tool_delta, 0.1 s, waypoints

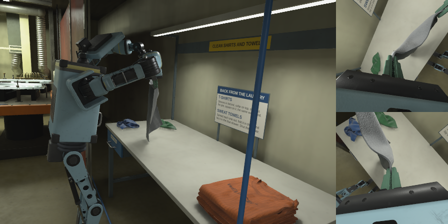R -78 146 1631, 15 84 52, 98 -17 0, 3. L -131 54 1828, 50 87 3, -66 40 -63, 3. Base. Camera 1404, 1 20 98, 100 -6 0

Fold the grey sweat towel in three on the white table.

R501517482495492485497 L500503501501503506499 B500500500
